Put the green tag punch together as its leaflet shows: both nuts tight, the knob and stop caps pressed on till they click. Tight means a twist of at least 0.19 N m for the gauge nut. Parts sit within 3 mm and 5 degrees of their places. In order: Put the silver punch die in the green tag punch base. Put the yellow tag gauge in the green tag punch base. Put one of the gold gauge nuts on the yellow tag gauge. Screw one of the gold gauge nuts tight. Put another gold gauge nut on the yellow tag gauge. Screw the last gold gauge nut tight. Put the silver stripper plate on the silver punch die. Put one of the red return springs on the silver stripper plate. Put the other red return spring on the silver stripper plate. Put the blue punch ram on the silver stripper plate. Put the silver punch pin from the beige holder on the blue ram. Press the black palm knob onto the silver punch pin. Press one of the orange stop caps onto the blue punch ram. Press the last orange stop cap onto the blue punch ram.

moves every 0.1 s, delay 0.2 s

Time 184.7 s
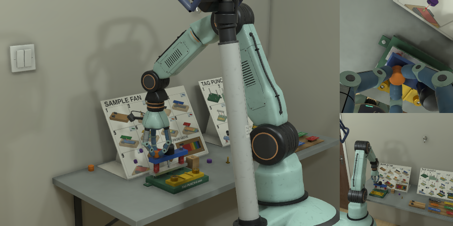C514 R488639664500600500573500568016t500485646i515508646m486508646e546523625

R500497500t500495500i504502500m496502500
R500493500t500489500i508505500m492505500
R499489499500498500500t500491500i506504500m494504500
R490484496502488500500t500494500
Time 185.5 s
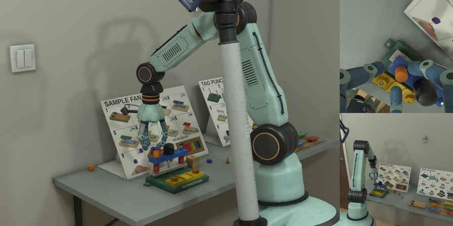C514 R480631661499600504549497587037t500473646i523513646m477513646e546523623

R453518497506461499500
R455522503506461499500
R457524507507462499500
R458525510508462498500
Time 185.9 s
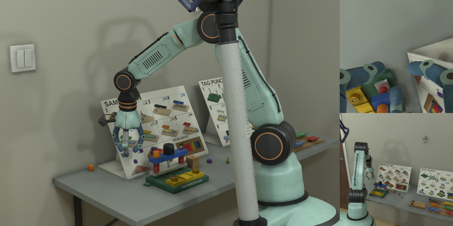C514 R460638660496599512492488599037t500473646i523513646m477513646e531530626

R458525514508463497500
R462523522507469497500
R465521529505477498500
R469517536503488499500
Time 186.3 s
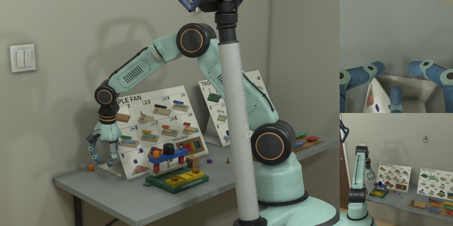C514 R442649666493598519442481579037t500473646i523513646m477513646e516542630

R474515540
R478513540
R483510538
R490507529
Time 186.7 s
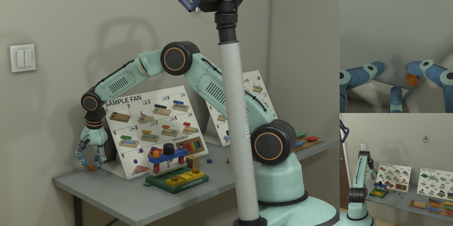C514 R430655682493598520433480572037t500473646i523513646m477513646e506557638

R496504522
R499502517
R499502513
R499501508
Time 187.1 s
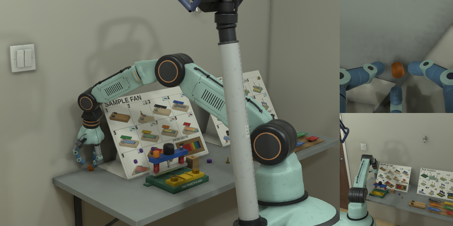C514 R427658693492598520434480572037t500473646i523513646m477513646e504564643

hold
hold
hold
R500506500
R500511500
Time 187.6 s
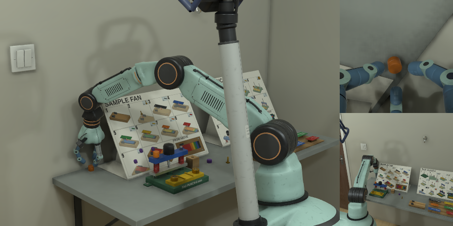C514 R427658695492598521434479572037t500473646i523513646m477513646e504565644

R500512500
R500510500
R500506500
hold
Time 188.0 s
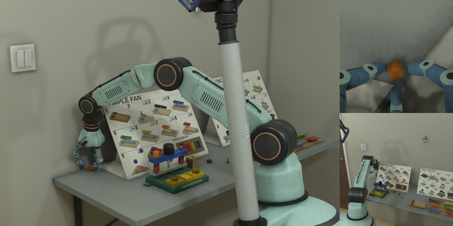C514 R427662695492598521434479572037t500473646i523513646m477513646e503567644

hold
hold
Rt500511500i491495500m509495500
hold
Rt500511500i491494500m510495500
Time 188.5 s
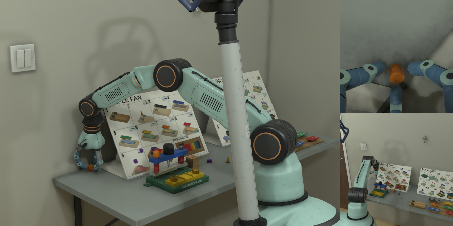C514 R427663695492597521434479572034t500475646i522513646m478512646e503567644

Rt500502499i497498499m504498499
Rt500505497i493496496m508496496
Rt500510495i487493492m513492492
Rt500512494i485492491m515491491
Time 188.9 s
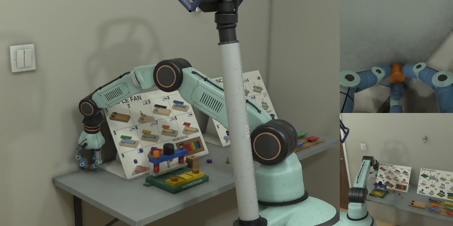C514 R427663695492597521434479572018t500483646i515509646m485508646e503567644

Rt500511495i486493493m514492492
hold
hold
R501497499
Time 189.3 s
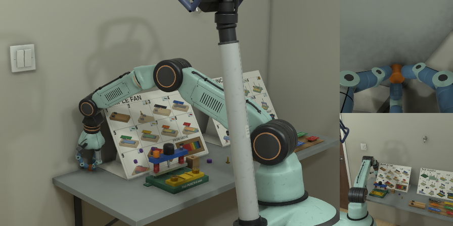C514 R427663695492597521434479572016t500485645i514508645m486508645e503567644

R501491497
R504486488
R508485473
R514482462
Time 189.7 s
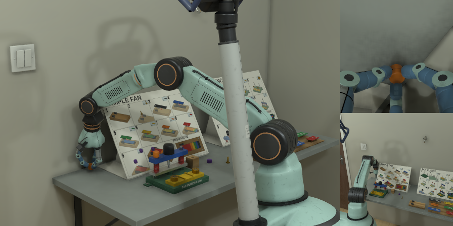C514 R428660693492597521434479572016t500485645i514508645m486508645e504564643

R519476458
R524471462499501500500
R528467468499504500500
R530464472498507500500
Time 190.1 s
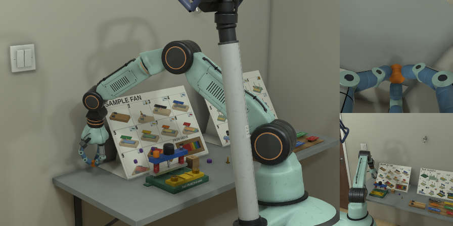C514 R435650676491597521434478572016t500485645i514508645m486508645e512548634

R532463474497510499500
R536466480497511499500
R542469487497511499500
R547474496497511499500
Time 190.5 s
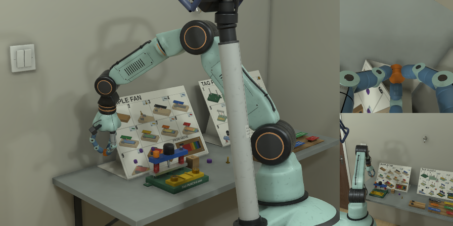C514 R449634664493598520444480581016t500485645i514508645m486508645e527533626

R550480505497511499500
R551485512497511499500
R551488517497511499500
R551491520497511499500
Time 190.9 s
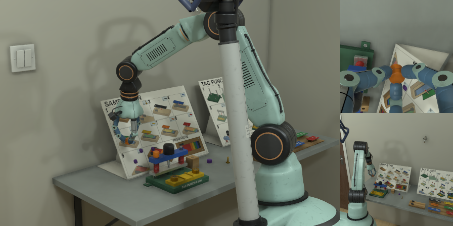C514 R470625665496599517458483589016t500485645i514508645m486508645e543524622

R551496522497511499500
R550502524497511498500
R547507527498511498500
R544513528498510499500
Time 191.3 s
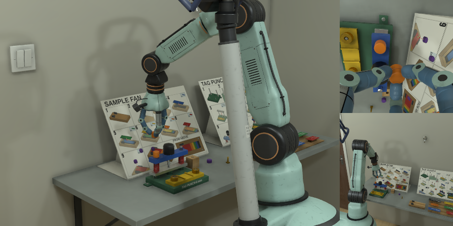C514 R493624673499599513473488595016t500485645i514508645m486508645e555520620

R540518527498509499500
R529520520499506498500
R514521511
R503516503
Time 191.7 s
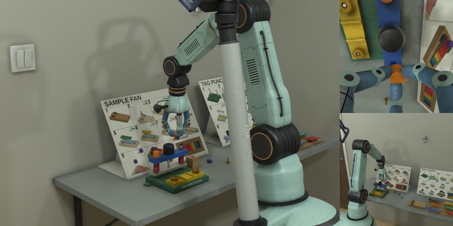C514 R509630683501600509485491599016t500485645i514508645m486508645e555520622

R500507500
R500501500
R500500500
hold
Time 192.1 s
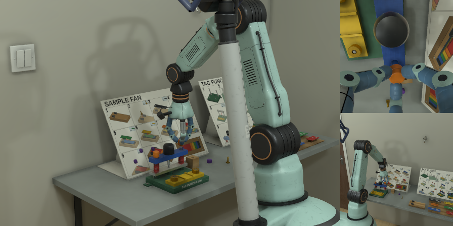C514 R510635684502600510485491598016t500485645i514508645m486508645e554521624

R500501500t500515492i481489488m520489487
R501502500t500516491i480488487m521489486
R501504500i479488487
R500506500i479489487
R500508500
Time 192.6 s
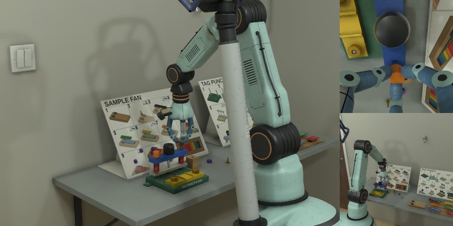C514 R511636684502600510485491598015t500485645i514507645m487508645e554521624

R500509500
R500510500
R500511500
R500511501
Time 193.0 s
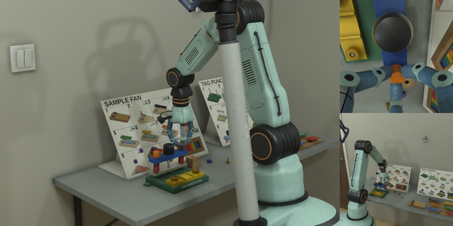C514 R511639684502600510485491598015t500485645i514507645m487507645e552522626

R501510501500501500500
R501508501
R500504501
R500501501
